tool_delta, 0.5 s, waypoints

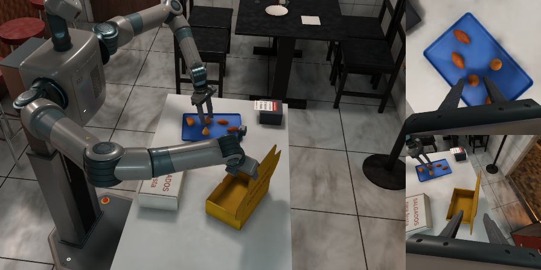R 150 1029 940, 29 85 44, 83 0 -55, 60. L 27 1343 1586, 17 98 -12, -55 0 -83, 59. Base. Camera 1371, 0 67 74, 100 0 0

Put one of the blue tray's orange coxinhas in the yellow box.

R500500499500500500500 L498500508500499500480 B500500500
